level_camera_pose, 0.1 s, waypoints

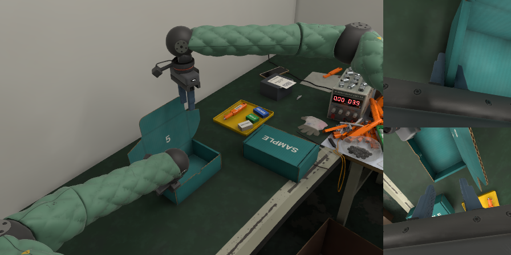R -67 522 854, -2 100 -1, -50 0 86, 44. L -183 786 725, -34 88 33, 70 0 71, 9. Base. Camera 1557, -6 59 81, 99 10 0
R483630463498600499450500586044 L454697431466588533570500571009 B500500500

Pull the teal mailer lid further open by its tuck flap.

R469626470502600497430503572041 L454698431465587534570500572008
